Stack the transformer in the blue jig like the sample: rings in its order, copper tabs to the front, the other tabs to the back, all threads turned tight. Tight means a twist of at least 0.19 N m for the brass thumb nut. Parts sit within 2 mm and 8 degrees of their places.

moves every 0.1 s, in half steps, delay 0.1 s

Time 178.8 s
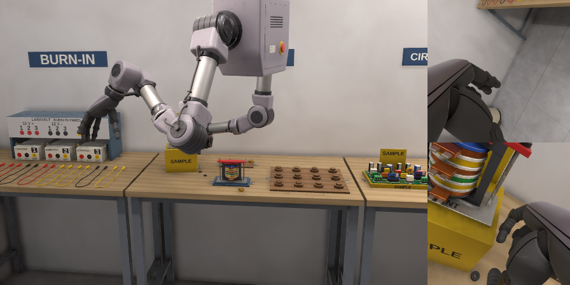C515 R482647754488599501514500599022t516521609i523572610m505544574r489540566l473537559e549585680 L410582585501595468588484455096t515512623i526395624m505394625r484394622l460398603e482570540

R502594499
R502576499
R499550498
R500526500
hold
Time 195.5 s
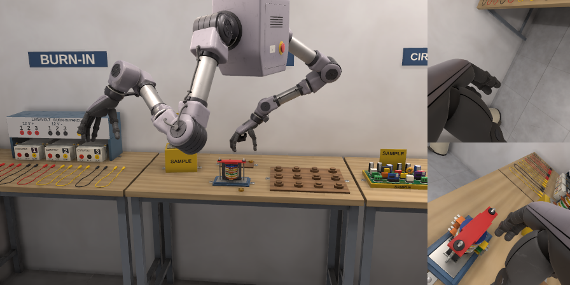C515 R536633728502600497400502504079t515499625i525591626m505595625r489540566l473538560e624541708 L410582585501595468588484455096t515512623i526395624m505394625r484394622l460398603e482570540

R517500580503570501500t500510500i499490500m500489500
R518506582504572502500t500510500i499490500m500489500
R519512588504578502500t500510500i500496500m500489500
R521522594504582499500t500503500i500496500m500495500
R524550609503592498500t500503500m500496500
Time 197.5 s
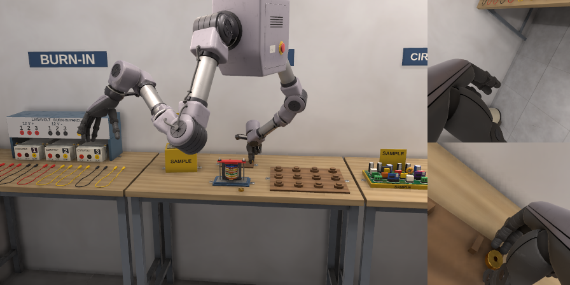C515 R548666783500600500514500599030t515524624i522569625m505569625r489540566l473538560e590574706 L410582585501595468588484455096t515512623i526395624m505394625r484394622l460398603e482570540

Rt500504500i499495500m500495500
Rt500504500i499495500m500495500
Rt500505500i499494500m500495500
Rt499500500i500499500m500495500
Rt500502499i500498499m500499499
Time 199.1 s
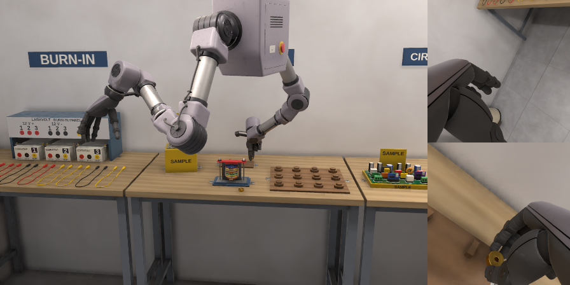C515 R548661783500600500514500599018t515529624i522562626m505562625r489541559l473538554e593572707 L410582585501595468588484455096t515512623i526395624m505394625r484394622l460398603e482570540

R500474500e499474498 L500474500e500474500
R500460500e500460500 L500458500e499460498
R500452500e503454501 L500450500e495454496
R500450500r500501500l500501499e506454501 L500450500e492454496
R500454500e503458501 L500456500e496456498
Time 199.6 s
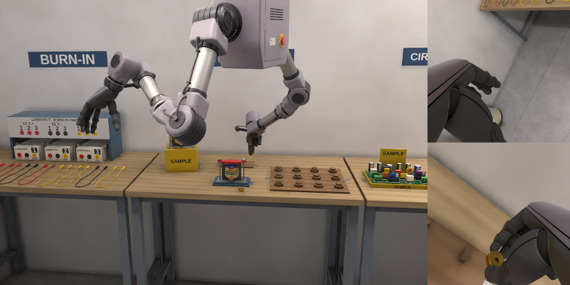C515 R548653783500600500514500599018t515529624i522562626m505562625r488542557l473539552e594564707 L410573585501595468588484455096t515512623i526395624m505394625r484394622l460398603e481562539

R501466502e494464499 L500468500e505464504
R500482500e491474497 L500482500e510476508
R500496500
hold
hold
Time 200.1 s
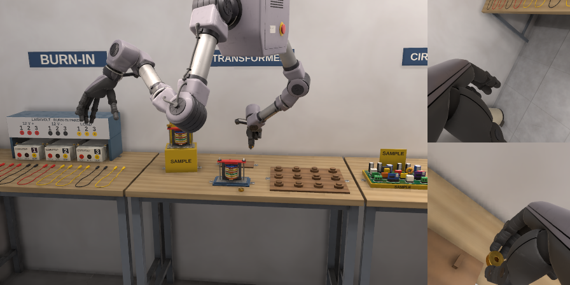C515 R548646783500600500514500599018t515529624i522562626m505562625r488543557l472540551e593556707 L410566585501595468588484455096t515512623i526395624m505394625r484394622l460398603e482554540

hold
hold
B498505497
B493515492
B487528485
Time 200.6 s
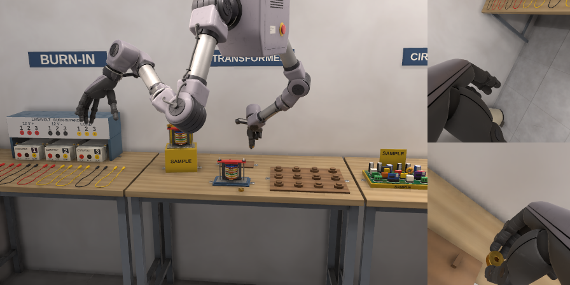C515 R549645782500600500514500599018t515529624i522562626m505562625r488543557l472540551e593556706 L409566584501595468588484455096t515512623i526395624m505394625r484394622l460398603e481554539

B483540478
B480549473
B478553471
R499500498502500499500 B477554471
B478550473
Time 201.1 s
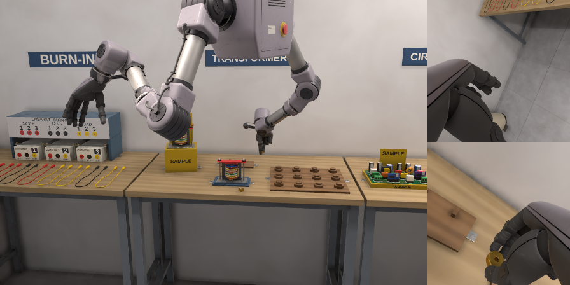C515 R560646754500600500523500597018t515529624i522562626m505562625r488543557l472540551e597556677 L403566570498595468583484447096t515512623i526395624m505394625r484394622l460398603e471554521

B482541477
B487531482
R501498504 B493518490
hold
hold
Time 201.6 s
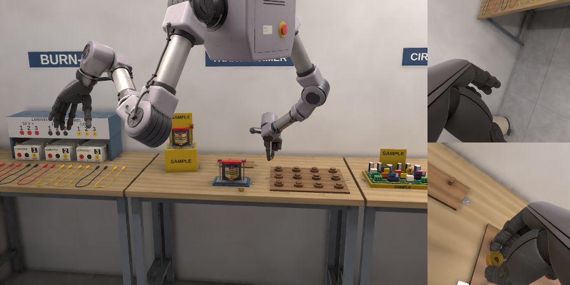C515 R566646732500600501530499595018t515529624i522562626m505562625r488543557l472540551e598556650 L397566559496595468579484441096t515512623i526395624m505394625r484394622l460398603e461554504

hold
hold
hold
hold
R492476498500488500500
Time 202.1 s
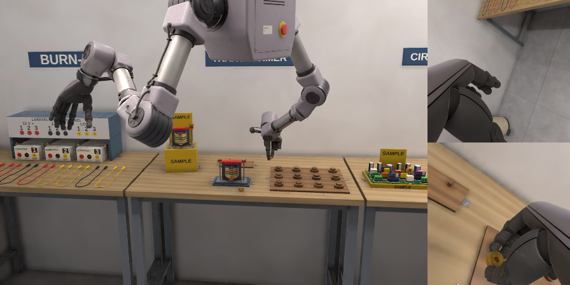C515 R566646734500600501530499595018t515529624i522562626m505562625r488543557l472540551e598556650 L397566560496595468579484442096t515512623i526395624m505394625r484394622l460398603e461554504

R482452495500472500500
R468436492500448500500
R452436486500426500500t502510498m500496498r500500499
R444458484498412501500t502511497i499493498m500495498l500501500
R440484482498406501500t502512497
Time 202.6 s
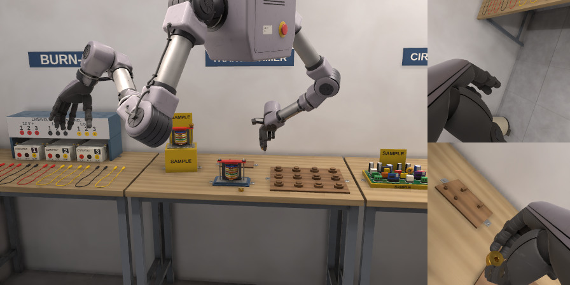C515 R557632731500600501485499599018t515529624i522562626m505561625r488543556l472540551e609548652 L397566560496595468579484442096t515512623i526395624m505394625r484394622l460398603e461554504

R442496485500412500500
R451500487500422500500i499492498
R452500489498424501500
R452500489498426501500
R449498488498424501500
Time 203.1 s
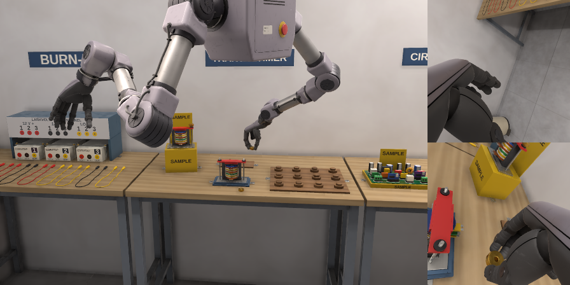C515 R543632727501600500419500559017t516529624i522562626m505561625r488543556l472541551e611544659 L397566560496595468579484442096t515512623i526395624m505394625r484394622l460398603e461554504

R448498486498422501500
R444498487498414501500
R440498485498408501500
R436498482498404501500
R433498482498402501500
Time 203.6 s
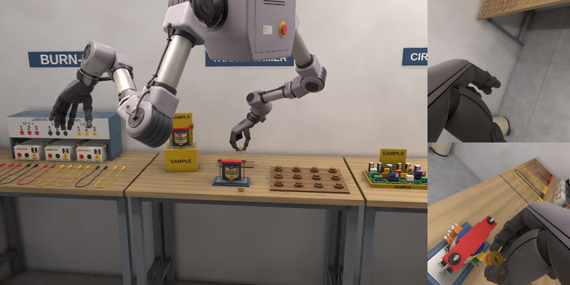C515 R529632722500600501401500484017t516529624i522562626m505561625r488543556l472541551e600546672 L397566560496595468579484442096t515512623i526395624m505394625r484394622l460398603e461554504

R436498482497404499500
R434498483497402499500
R434500483499402498500
R441500483499414498500
R452498486499432498500
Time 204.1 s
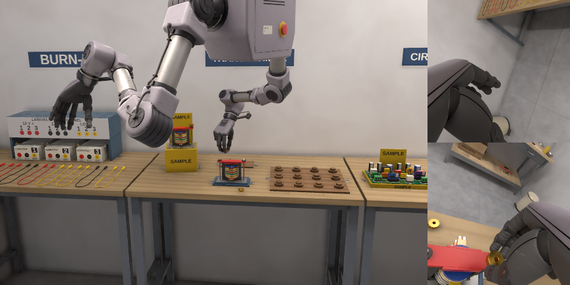C515 R512632718499600501451500413017t516529624i522562626m505561625r488543556l472541551e566557677 L397566560496595468579484442096t515512623i526395624m505394625r484394622l460398603e461555504

R470500491499454498500
R484504494499478498500
R495514496499492498500
R499526498
R497524499
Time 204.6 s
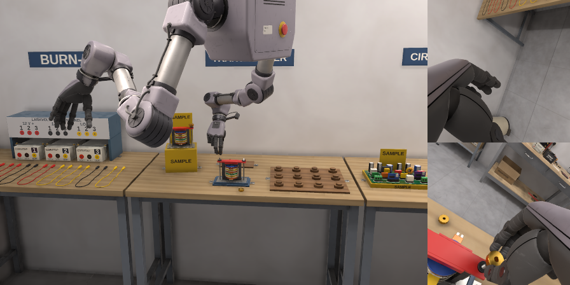C515 R506634716500600500478500402017t516529624i522562626m505561625r488543556l472541551e547557677 L397566560496595468579484442096t515512623i526395624m505394625r484394622l460398603e461554504

R498512501502500499500
hold
Rt500511497
hold
R500500500499500498500
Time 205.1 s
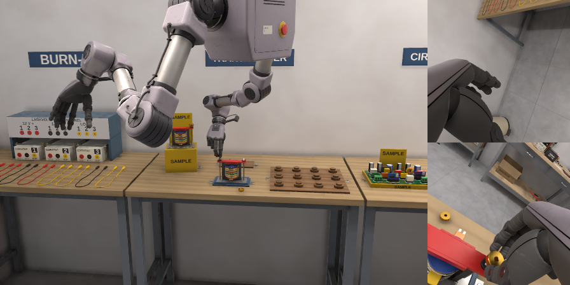C515 R506636716500600500478500402017t515529624i522562626m505561625r488543556l472541551e544557678 L397566560496595468579484442096t515512623i526395624m505394625r484394622l460398603e461554504

R500500500499500496500
R499500498498500494500
R499500498497500492500
R498502501
R498506501
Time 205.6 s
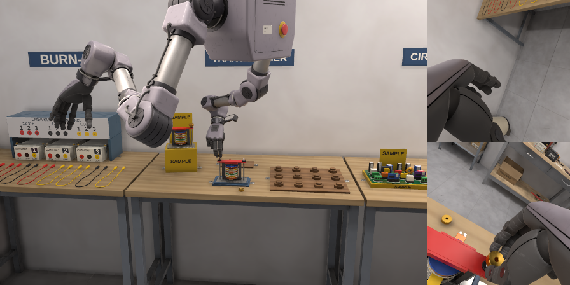C515 R506636716505600499478500402017t515529624i522562626m505561625r488543556l472541551e542556678 L397566560496595468579484442096t515512623i526395624m505394625r484394622l460398603e461554504

R500508500
R500508500
R500508500
R500508500
hold
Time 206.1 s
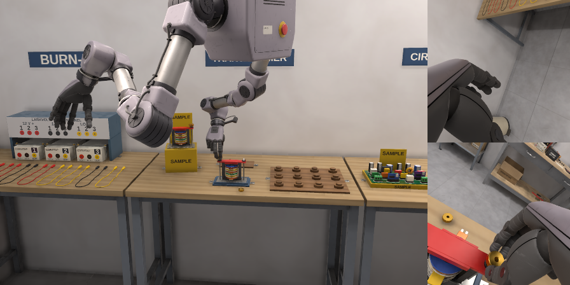C515 R506639716505600499478500402017t515529624i522562626m505561625r488543556l472541551e539555679 L397566560496595468579484442096t515512623i526395624m505394625r484394622l460398603e461554504

hold
R502502499502506503500t502514496i499492497
R503502498504516509500t503517495i499490496m500494497
R503502498503536508500
R502502499501558502500t503518495m500494498
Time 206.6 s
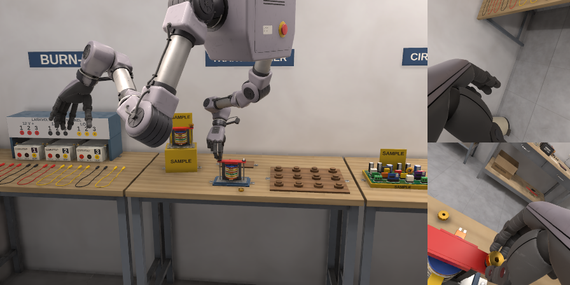C515 R506639716501600500469501405017t514529624i522561625m505561625r488543556l472541551e544557678 L397566560496595468579484442096t515512623i526395624m505394625r484394622l460398603e461554504

R502502499500582500500
R502502499501602502500
R502502499501610502500
R501502497501612502500
R501502497501612502500
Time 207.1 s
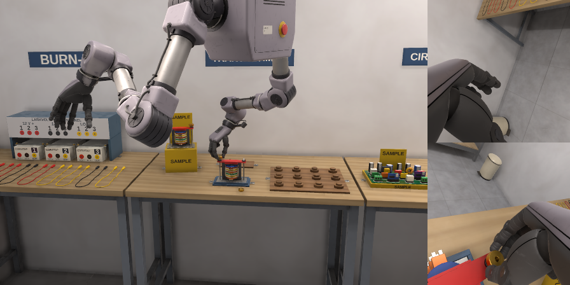C515 R506639716502600500412502453016t514530624i522562625m505561625r488543556l472541551e569561669 L397566560496595468579484442096t515512623i526395624m505394625r484394622l460398603e461554504

R501502497501612502500
R500502500501608502500
R500502500501600502500
R499502498503598501500
R499502498503600501500
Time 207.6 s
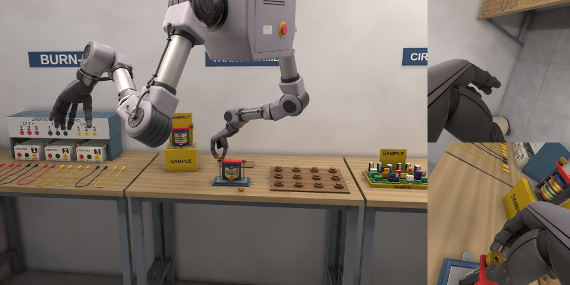C515 R506639716501600499418501557016t515530624i522562625m505561625r488543556l472541551e578565648 L397566560496595468579484442096t515512623i526395624m505394625r484394622l460398603e461554504

R499502498502600499500
R500502500502604499500
R500502500503608498500
R500502500503612498500
R498502501502614499500
